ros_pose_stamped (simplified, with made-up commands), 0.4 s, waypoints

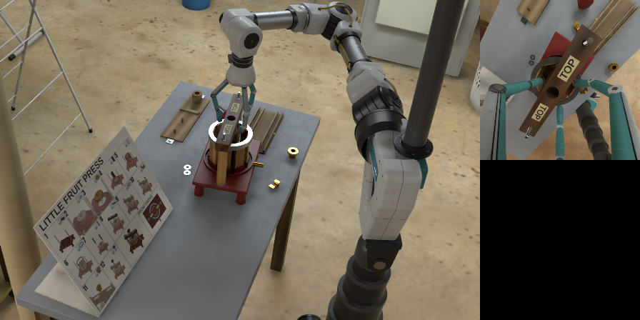R 403 -357 216, 1 2 -100, -99 14 -1, 73, tips 0 -48 199, 35 21 199, -35 20 199. Base. Camera 417 1144 1378, -2 -75 -66, -100 -4 7
pose: {position: {x: 0.4026, y: -0.3571, z: 0.2164}, orientation: {x: -0.657, y: 0.754, z: 0.004, w: 0.013}}
gripper: {position: 0.0732}
thumb: {thumb_x: 0.0000, thumb_y: -0.0477, thumb_z: 0.1993}
index: {index_x: 0.0348, index_y: 0.0210, index_z: 0.1989}
middle: {middle_x: -0.0352, middle_y: 0.0204, middle_z: 0.1994}
base: {forward: 0.0000, left: 0.0000, turn_left: 0.000}

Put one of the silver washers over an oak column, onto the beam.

pose: {position: {x: 0.4022, y: -0.3566, z: 0.2771}, orientation: {x: -0.657, y: 0.754, z: 0.004, w: 0.013}}
gripper: {position: 0.0706}
thumb: {thumb_x: 0.0000, thumb_y: -0.0420, thumb_z: 0.1993}
index: {index_x: 0.0354, index_y: 0.0212, index_z: 0.1990}
middle: {middle_x: -0.0356, middle_y: 0.0205, middle_z: 0.1996}
base: {forward: 0.0001, left: -0.0001, turn_left: 0.000}
